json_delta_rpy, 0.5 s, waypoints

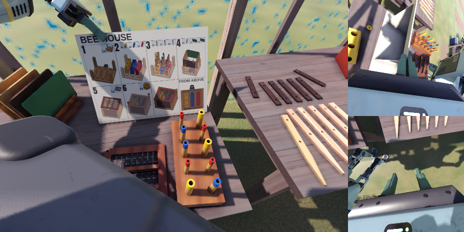R 440 -368 302, 0 0 -100, 70 -72 0, 48. L 515 470 257, 10 -73 -67, -70 -53 48, 3. Base. Head 29 52. Camera 189 37 479, 55 30 -78, 48 -88 0

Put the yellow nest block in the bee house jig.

{"right": {"position": {"x": 0.7, "y": -0.3, "z": 0.2}}, "left": {"position": {"x": 31.8, "y": -37.7, "z": 0.4}, "rotation": {"roll": 0.1, "pitch": -0.6, "yaw": 0.1}, "grip": 0.04}, "base": {"forward": 0.1, "left": 0.0, "turn_left": 0.0}}
